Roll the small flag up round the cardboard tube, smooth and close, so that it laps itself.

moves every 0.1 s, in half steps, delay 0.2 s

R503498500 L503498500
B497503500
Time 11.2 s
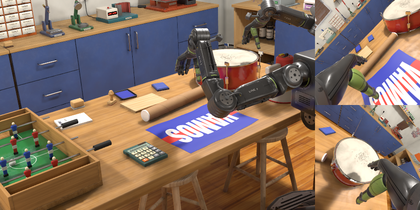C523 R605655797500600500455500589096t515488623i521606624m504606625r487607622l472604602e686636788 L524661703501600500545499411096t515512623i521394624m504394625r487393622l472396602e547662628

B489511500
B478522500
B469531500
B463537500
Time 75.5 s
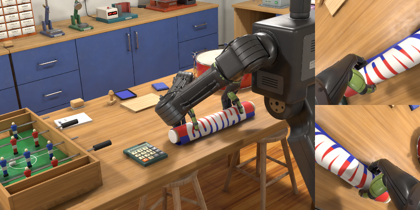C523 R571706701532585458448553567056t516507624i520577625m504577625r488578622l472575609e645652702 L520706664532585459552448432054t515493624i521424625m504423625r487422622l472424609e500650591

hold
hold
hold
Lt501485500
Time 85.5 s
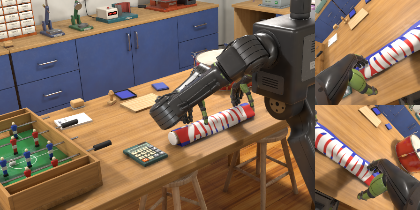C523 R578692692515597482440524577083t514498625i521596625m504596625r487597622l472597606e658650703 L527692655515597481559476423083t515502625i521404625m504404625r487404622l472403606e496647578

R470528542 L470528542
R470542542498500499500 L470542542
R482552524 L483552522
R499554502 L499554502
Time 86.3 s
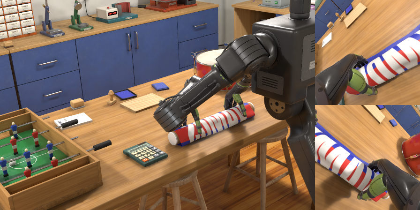C523 R572706699515597481440525576083t514498625i521596625m504596625r487597622l472597606e655653701 L522706662515597481559476423083t515502625i521404625m504404625r487404622l472403606e499651581

R516474482 L515474481
R516474479e508490506 L516474479
R517476478 L517476478
R518478476 L517476478
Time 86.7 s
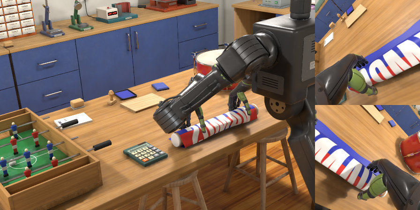C523 R576702694515597481440524577083t514498625i521596625m504596625r487597622l472597606e658653700 L525702657515597481560476423083t515502625i521404625m504404625r487404622l472403606e498651578

R518480476 L518478476e493492492
R518480476 L518482476e493492492
R520482475 L518484476
R520484475 L521484476
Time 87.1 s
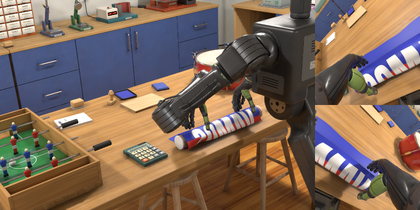C523 R580697689515597481440524577083t514498625i521596625m504596625r487597622l472597606e660652701 L529697652515597481560476423083t515502625i521404625m504404625r487404622l472403606e498649576

R516480479 L519480479500502500500
R512478484 L512478484
R507486491 L506486492
R502494497 L502494497
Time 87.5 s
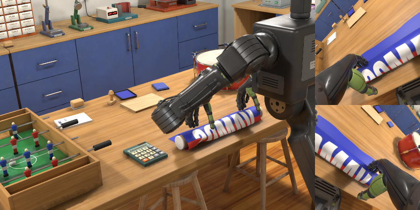C523 R583693685515597481440524577083t514498625i521596625m504596625r487597622l472597606e662651701 L533693648514597481559476423083t515502625i521404625m504404625r487404622l472403606e497649574

hold
hold
R494504508508500506500 L492504507506500505500
R484510518516502512500 L486512515514500511500
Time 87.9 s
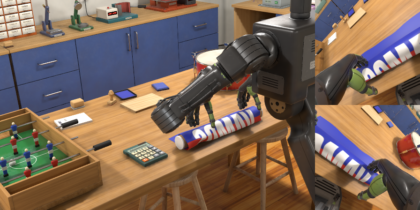C523 R584692684515597481440525576083t514498625i521596625m504596625r487597622l472597606e662651701 L533692647515597481559476423083t515502625i521404625m504404625r487404622l472403606e497649574

R481518521518502516500 L484518518519498515500
R481522521519500518500 L482522519521498516500
R488526516517500514500 L486528515516500512500
R493532509511500509500 L494534505509500507500
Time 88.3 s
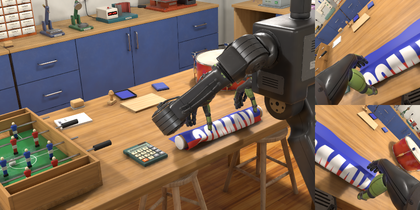C523 R580696689506599491439511579083t514498625i521596625m504596625r487597622l472597606e664652699 L530695651506599492561490422083t515502625i521404625m504404625r487404622l472403606e498650572

R496534502506500505500 L499532502506500505500
R500528497505500504500 L501528498505500504500
R501514498 L501516498503500502500
hold
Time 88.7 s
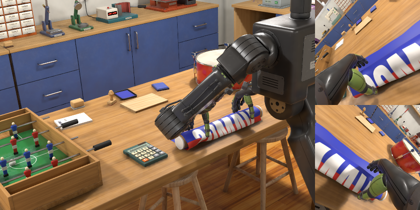C523 R578703691501600499439501579083t514498625i521596625m504596625r487596622l472597606e666655697 L528703653501600499561498421083t515502625i521404625m504404625r487404622l472403606e500652570

hold
R501498498
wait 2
R501500498t501508499i500489500m500489500r500489500l500491503 L501498498502500501500t500491500i500511500m500511500r500511500l500506503
R501502498502500501500t501510499i500487500m500488500r500488500l500489503e498498503 L500500500t500489500i500513500m500512500r500512500l500507503
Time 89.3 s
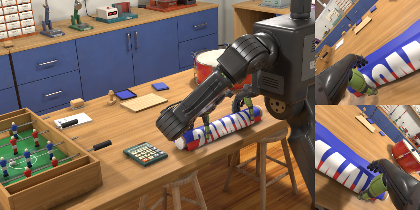C523 R578704691500600500439500579083t514498625i521596625m504596625r487597622l472597606e666655696 L528704653500600500561499421083t515502625i521404625m504404625r487404622l472403606e500653569

R500504500t500510500i500488500m500488500r500488500 L500504500502500501500t500490500i500512500m500512500r500512500l500508503
R500502500502500501500t500512500i500488500m500488500r500488500l500488500 L500504500t500491500i500512500m500512500r500512500l500514501
R500504500502500501500t500512500i500495500m500494500r500495500l500495500 L500504500502500501500t500491500i500505500m500505500r500505500
R500506500502500501500i500495500m500495500r500495500l500495500 L500504500502500501500t500491500i500505500m500505500r500505500l500508499
